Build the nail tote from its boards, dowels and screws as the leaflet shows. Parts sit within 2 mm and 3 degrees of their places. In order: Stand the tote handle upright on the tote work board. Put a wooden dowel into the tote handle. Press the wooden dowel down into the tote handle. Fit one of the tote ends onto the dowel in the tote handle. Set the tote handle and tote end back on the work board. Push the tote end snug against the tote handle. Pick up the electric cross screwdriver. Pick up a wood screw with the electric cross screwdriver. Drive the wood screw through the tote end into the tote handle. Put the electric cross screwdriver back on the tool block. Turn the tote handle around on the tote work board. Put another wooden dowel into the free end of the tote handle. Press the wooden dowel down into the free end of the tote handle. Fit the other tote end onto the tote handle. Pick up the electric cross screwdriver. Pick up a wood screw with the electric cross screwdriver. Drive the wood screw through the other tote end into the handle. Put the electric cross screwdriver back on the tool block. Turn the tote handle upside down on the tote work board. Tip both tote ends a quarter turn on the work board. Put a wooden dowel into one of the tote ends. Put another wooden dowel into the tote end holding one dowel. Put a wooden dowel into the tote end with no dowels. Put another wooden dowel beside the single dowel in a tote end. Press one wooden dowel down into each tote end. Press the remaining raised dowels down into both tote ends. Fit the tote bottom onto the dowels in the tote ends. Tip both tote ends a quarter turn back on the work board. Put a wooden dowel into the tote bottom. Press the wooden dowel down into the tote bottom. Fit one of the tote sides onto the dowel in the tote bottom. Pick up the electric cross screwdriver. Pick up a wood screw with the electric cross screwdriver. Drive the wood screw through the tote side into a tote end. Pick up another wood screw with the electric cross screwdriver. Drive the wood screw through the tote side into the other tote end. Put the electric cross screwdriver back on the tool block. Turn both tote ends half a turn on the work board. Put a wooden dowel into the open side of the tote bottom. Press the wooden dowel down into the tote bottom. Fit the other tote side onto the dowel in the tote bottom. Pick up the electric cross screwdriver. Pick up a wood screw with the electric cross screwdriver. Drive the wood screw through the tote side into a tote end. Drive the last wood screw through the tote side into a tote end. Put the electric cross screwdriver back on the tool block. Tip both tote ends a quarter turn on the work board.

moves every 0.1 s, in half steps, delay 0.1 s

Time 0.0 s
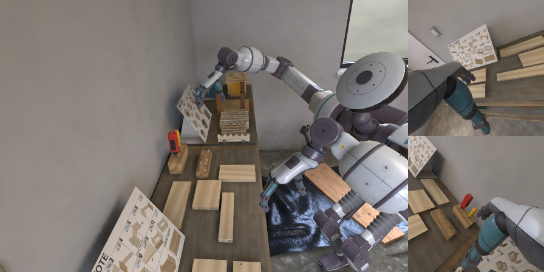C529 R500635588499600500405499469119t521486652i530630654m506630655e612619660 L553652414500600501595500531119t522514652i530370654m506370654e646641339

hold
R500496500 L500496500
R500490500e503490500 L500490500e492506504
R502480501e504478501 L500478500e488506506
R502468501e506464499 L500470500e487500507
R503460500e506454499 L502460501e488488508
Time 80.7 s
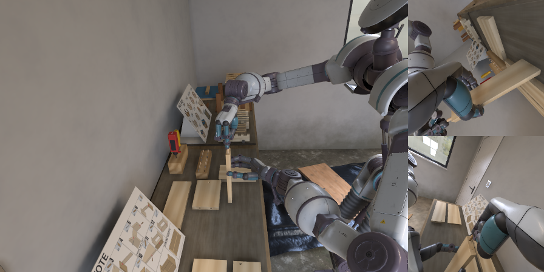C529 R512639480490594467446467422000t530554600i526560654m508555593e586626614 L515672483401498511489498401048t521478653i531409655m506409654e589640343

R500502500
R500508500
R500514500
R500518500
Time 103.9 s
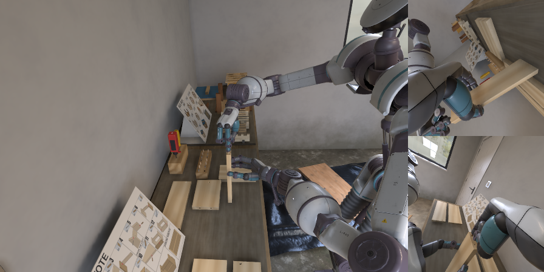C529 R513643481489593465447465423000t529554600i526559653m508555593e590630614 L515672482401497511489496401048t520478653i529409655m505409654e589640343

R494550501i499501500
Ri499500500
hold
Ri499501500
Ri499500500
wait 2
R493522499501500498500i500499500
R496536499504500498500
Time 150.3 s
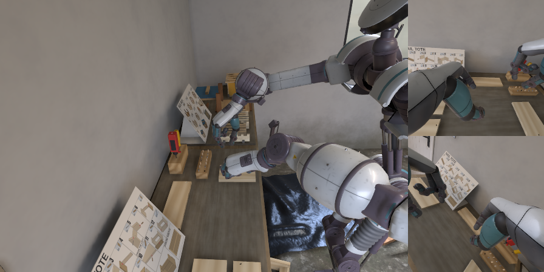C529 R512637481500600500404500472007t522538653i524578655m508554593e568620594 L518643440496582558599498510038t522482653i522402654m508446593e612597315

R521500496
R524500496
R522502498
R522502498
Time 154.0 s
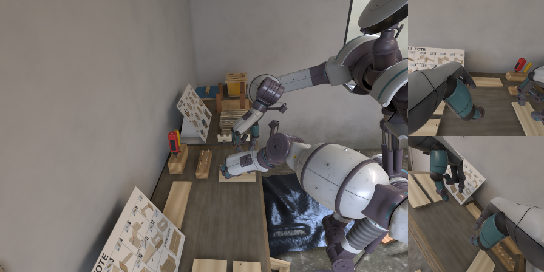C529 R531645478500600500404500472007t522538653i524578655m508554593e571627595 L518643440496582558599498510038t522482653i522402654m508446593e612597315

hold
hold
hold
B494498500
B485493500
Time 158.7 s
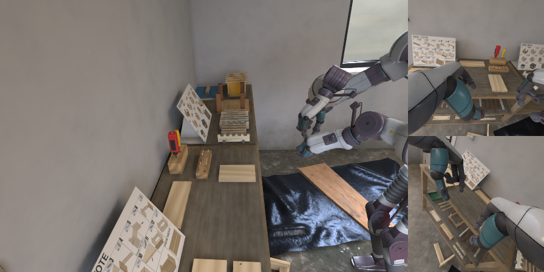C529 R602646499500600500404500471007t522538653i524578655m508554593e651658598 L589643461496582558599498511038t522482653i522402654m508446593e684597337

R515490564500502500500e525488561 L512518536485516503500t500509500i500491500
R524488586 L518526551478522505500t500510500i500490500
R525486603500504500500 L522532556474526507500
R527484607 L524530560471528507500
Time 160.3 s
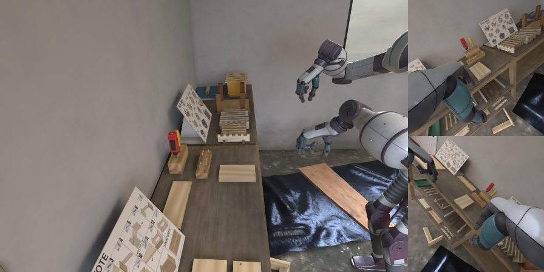C529 R623635575500600500402500478007t522538653i524578655m508554593e711635660 L601659486502599516594504466056t522494653i522390654m508446593e654612356

R522490582e589484517
R520494583500504500500e565544486
R520498583e552574470
R522504587e557562471
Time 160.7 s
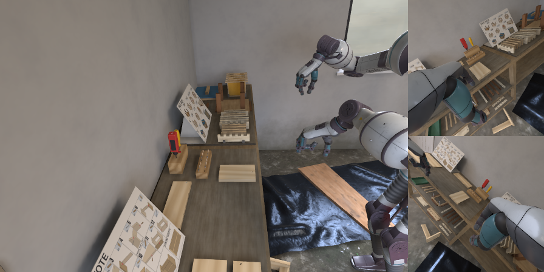C529 R627632593500600499402499479007t522538653i524578655m508554593e730632665 L601659486502599517594504466056t522494653i522390654m508446593e654612356

R524508591501502498500e560544476
R523510580e549532480
R516510557501504498500
R506504531503502500500
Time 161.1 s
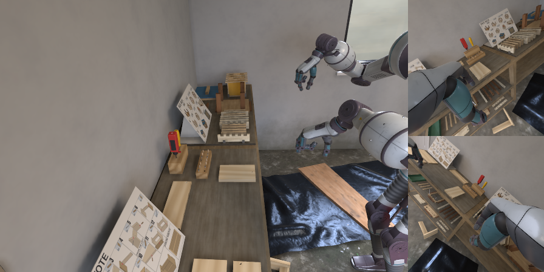C529 R632633610500600499402499480007t522538653i524578655m508554593e742643659 L601659487502599517594504466056t522494653i522390654m508446593e654612356

hold
hold
hold
L500500500
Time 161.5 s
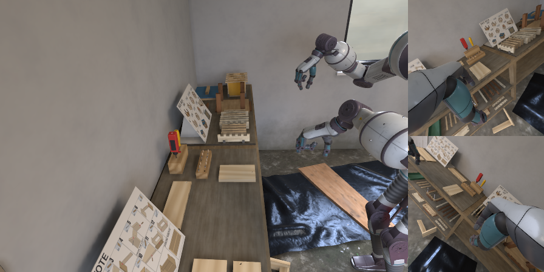C529 R633634614500600500402500481007t522538653i524578655m508554593e744645658 L601659486502599516594504466056t522494653i522390654m508446593e654612356

Lt500501500i500499500
Lt500504501i501495501m500500510
Lt500510500i504489501m498489534
Lt500515499i507488500m497455555
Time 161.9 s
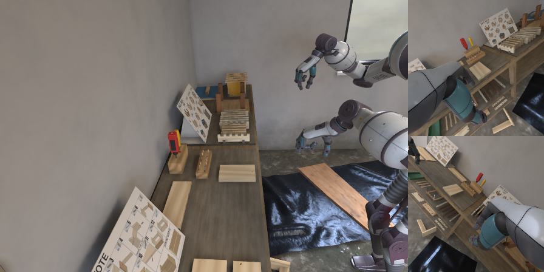C529 R633634614500600500402500481007t522538653i524578655m508554593e744644658 L601659487502599516594504466058t522496653i522388655m508446595e654612356

Lt500515498i507487498m497428549
Lm499435526
Lm501467505
Lm501488500
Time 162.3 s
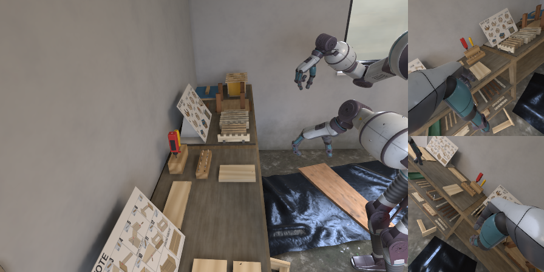C529 R633634614500600500402500481007t522538653i524578655m508554593e744644658 L601659486502599516594504466115t522513652i529372654m505382655e654612356

Lm500496500
hold
hold
hold
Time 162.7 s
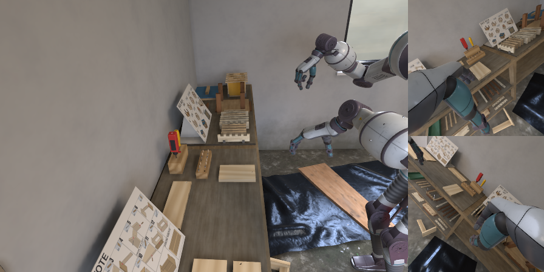C529 R633634614500600500402500481007t522538653i524578655m508554593e744644658 L601659486502599516594504466119t522514652i530371653m506370654e654612356

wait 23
R500502500
R500508500 L500506500e499512502
R500516500501500498500 L500516500e499528502
R500524500500500497500e503508505 L502528501500500497500e497546503
R498526499e502512507 L500530500e496554502
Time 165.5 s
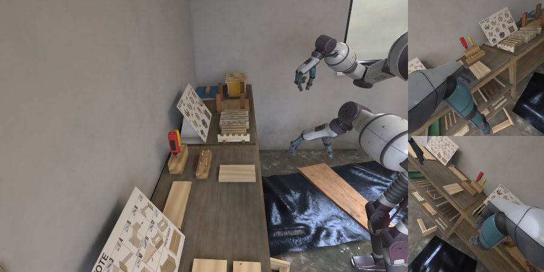C529 R633637614501600500402501481007t522538653i524578655m508554593e744646658 L601662486503599516594503466119t522514652i530371653m506370654e654614356

R500534500e502524507 L502536501e493562502
R500542500e499536504 L501542498e492572501
R500544500500500500500e499542504 L500544500500500500500e490578502
R500550500e500546503 L500548500e493580502
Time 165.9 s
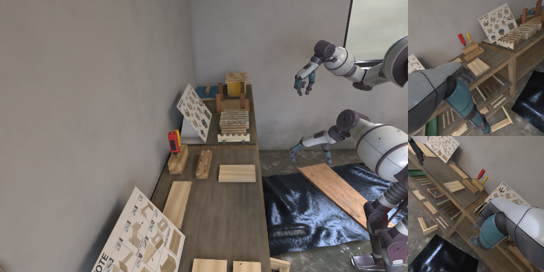C529 R633644614501600500402501481007t522538653i524578655m508554593e745650659 L601670486504599516594502466119t522514652i530371653m506370654e653626356

R500556500e503550500 L499556502e495582503
R500554500e503550500 L500554500e496578502
R500550500e500548500 L500548500e495572503
R500544500e499544502 L500542500e495566503
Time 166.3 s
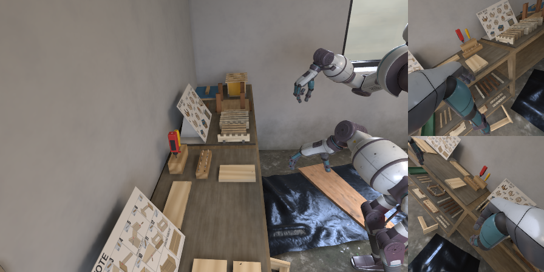C529 R633655614501600500402501481007t522538653i524578655m508554593e745660659 L601681486504599516594502466119t522514652i530371653m506370654e651643356

R500542500e499542502 L500542500e495562503
R500542500e499542502 L500548500e496560502
R500546500e500544500 L503554500498500499500e497560503
R500538500e499540502 L503550500500500497500e496556502
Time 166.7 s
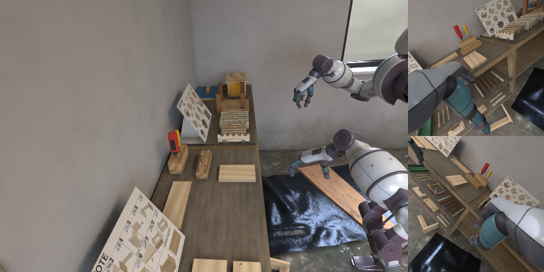C529 R633664614501600500402501481007t522538653i524578655m508554593e745669659 L601690486504599516594502466119t522514652i530371653m506370654e651655357

R500538500e499540502 L504556501501500496500e499554502
R500540500e500540503 L506560499499500494500e500554500
R500542500e502542501 L507564498499500494500e500554500
R500544500e503542500 L507564498499500494500e500554500
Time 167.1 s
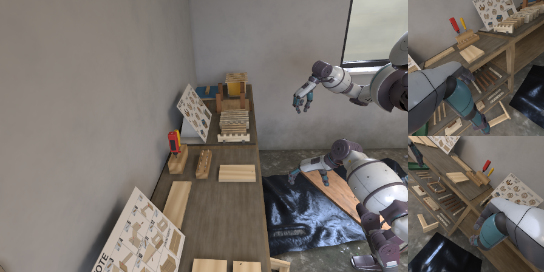C529 R633672614501600500402501481007t522538653i524578655m508554593e745677660 L602701486507598516594499466119t522514652i530371653m506370654e651666357

R500548500e504546498 L507568501499500494500e502554501
R500544500e501542498 L506560499e500550500
R500542500e501542498 L506560499498500496500e500550500
R500538500e500540500 L506554499498500496500e500548500
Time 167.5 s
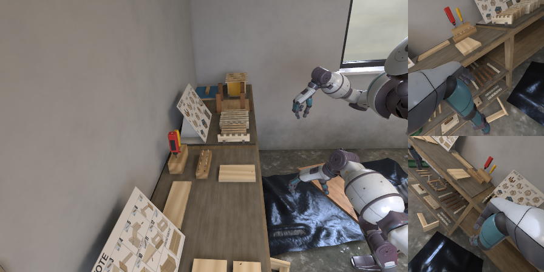C529 R633681614501600500402501481007t522538653i524578655m508554593e745686659 L604714486510598516594496466119t522514652i530371653m506370654e651677357

R500540500e504540498 L506556499499500494500e500546500
R500542500e504538498 L506554499e501544498
R500544500500500500500e504540498 L504556498500500497500e500546500
R500542500e501542498 L504554501500500497500e499548502
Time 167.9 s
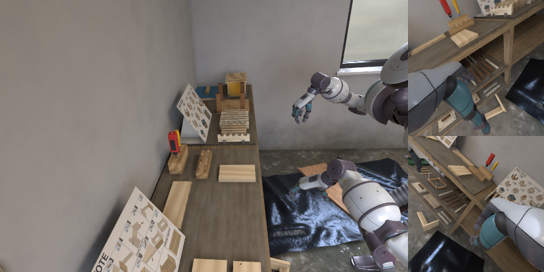C529 R633689614501600500402501481007t522538653i524578655m508554593e746694659 L605725486513598515594493466119t522514652i530371653m506370654e651686357

R500542500e501542498 L503554500499500494500e499548502
R497542500e503538500 L503554500e499546502
R497542500e503536500 L504554498498500496500e500546500
R500542500e503536500 L506554499500500497500e500546500
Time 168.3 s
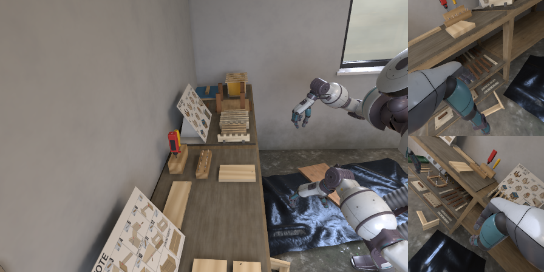C529 R633697614501600500402501481007t522538653i524578655m508554593e746702659 L606736486516598515594490466119t522514652i530371653m506370654e651696357

R500548500e504540498 L504558501501500496500e500548500
R497552500500500497500e500540500 L503558500499500494500e497550500
R497552500e497538500 L503556500e496548502
R497554500499500494500e497538500 L503556500500500497500e497548500
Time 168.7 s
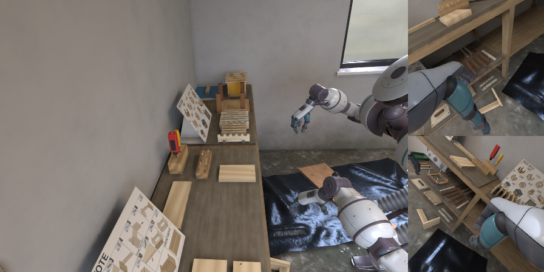C529 R633707614502600500402502481007t522538653i524578655m508554593e746709659 L607747486519597514593487466119t522514652i530371653m506370654e651705357

R497558500e500540500 L503560500501500496500e497550500
R496562502499500494500e497542500 L503564500499500494500e497554500
R494562501e497544500 L503564500499500494500e496554502
R494562501499500494500e497544500 L503562500498500496500e496554502
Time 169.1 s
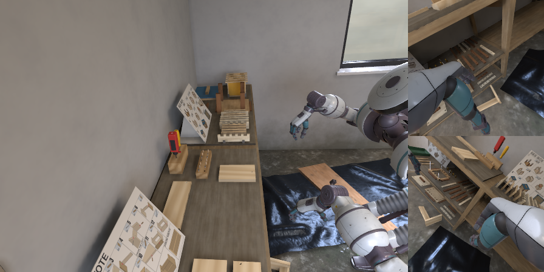C529 R632719614505600499402505481007t522538653i524578655m508554593e746717659 L608760486522597514593484466119t522514652i530371653m506370654e650715357

R497558500e496540502 L501558498498500496500e494552501
R497562500499500494500e497544500 L503564500499500494500e494556501
R496564499e494546501 L503566500e496556499
R494566501499500494500e493548502 L502568501499500494500e494558501
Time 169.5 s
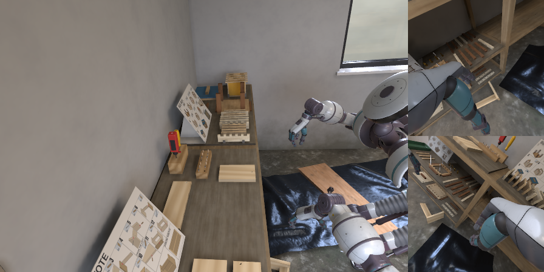C529 R632731614509600499402508481007t522538653i524578655m508554593e745726659 L608772486525596514592481466119t522514652i530371653m506370654e649726357

R494562501e493544502 L502562501e494556501
R496554502499500494500e492544504 L500556500499500494500e494554501
R497546500e489540504 L501546498e493548499
R497536500e492532504 L500536500e493538499
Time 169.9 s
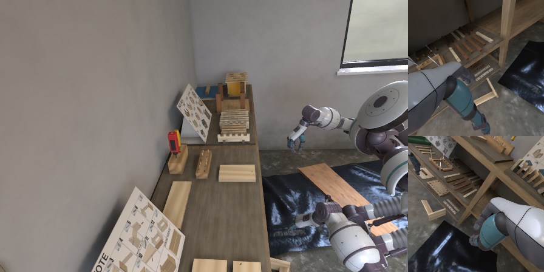C529 R631743614512599498402511481007t522538653i524578655m508554593e744735659 L609784486528595513591478466119t522514652i530371653m506370654e648737357

R497526500e496520502 L502526501e496524499
R500514500e499508502 L500514500e500510503
R500506500e498500499
hold
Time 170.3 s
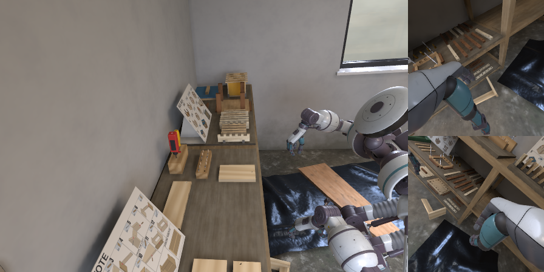C529 R630747614512599499402512481007t522538653i524578655m508554593e743740660 L609788486528595513591477466119t522514652i530371653m506370654e647743357

hold
hold
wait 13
L496516505t500493501i500507501m500503500
L491536508t500490501i500511501m500507500
